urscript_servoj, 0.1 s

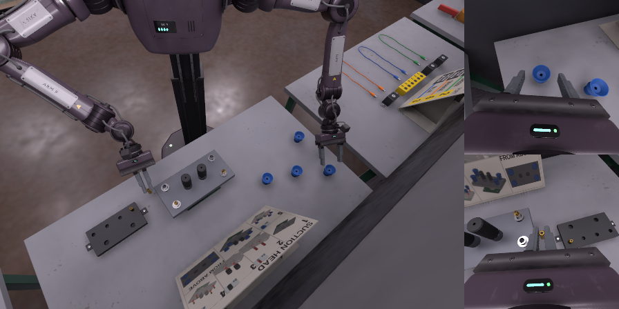R joints 73 57 -118 112 3 -38 -90, 530 -150 141, 72 24 -65, 32 -95 0, 10. L joints 62 84 -125 82 22 -3 -82, 459 577 72, 76 8 -65, 10 -99 0, 68. Torso joints 890. Base. Camera 843 54 923, -47 12 -88, 13 99 6
servoj([1.2815, 0.9892, -2.0563, 1.9565, 0.0529, -0.6674, -1.5655]) # right
rq_move(231) # right
servoj([1.0843, 1.4657, -2.1741, 1.4305, 0.3764, -0.0547, -1.4305]) # left
rq_move(97) # left
set_torso([0.890])
set_base([0.000, 0.000, 0.0000])

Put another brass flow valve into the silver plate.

servoj([1.2639, 0.9199, -2.0193, 2.0149, 0.0160, -0.8002, -1.5248]) # right
rq_move(255) # right
servoj([1.0849, 1.4661, -2.1738, 1.4311, 0.3754, -0.0549, -1.4307]) # left
